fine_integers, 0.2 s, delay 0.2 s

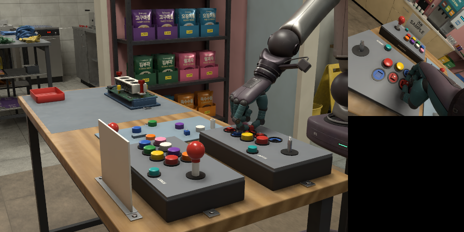R 502 110 49, 0 0 -100, 99 11 0, 3, tips 17 33 107, 18 59 108, 7 43 73, -10 40 65, -21 39 59. Camera 1038 922 363, -36 -89 -28, -92 38 -1
50159,10964,4905,-20956,-23382,-20,343,1747,3257,10676,1810,5903,10848,663,4297,7288,-965,4004,6475,-2126,3879,5873

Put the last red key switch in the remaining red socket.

50255,11035,4348,-21250,-23188,-60,201,1729,3291,10648,1822,5772,10796,656,4319,7235,-971,4003,6466,-2101,3877,5887
